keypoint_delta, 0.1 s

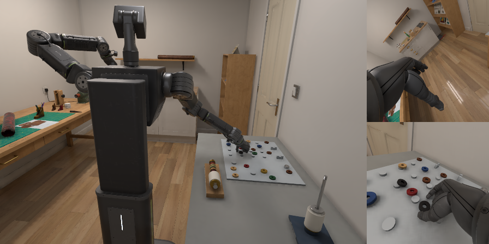R 386 600 1232, -6 90 43, 99 -1 14, 24, tips 13 14 105, 13 64 105, 5 37 62, -8 34 55, -18 33 50. L -432 141 1335, 0 100 0, -13 0 -99, 81, tips 13 10 103, 18 -89 104, 3 -89 105, -11 -90 102, -24 -88 86. Base. Camera 626, 1 31 95, 100 -2 0

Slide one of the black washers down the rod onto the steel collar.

R500507500506500500496500499t500502500i500498500m500499500r500500501l500500501 L500500500500500500500500500 B500500500
